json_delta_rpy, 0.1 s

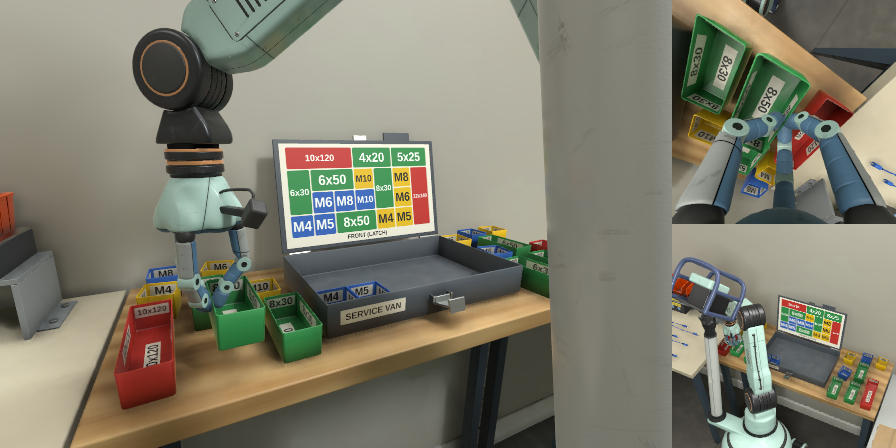R 267 340 87, 0 -1 -100, -4 100 -1, 0, tips 0 -9 146, 5 4 146, -5 4 146. Base. Camera -134 351 268, 89 -40 -23, -41 -91 0

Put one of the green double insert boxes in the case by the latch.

{"arm": {"position": {"x": 1.1, "y": -8.4, "z": 7.4}, "rotation": {"roll": -0.2, "pitch": 0.1, "yaw": -3.2}, "grip": 0.14}}
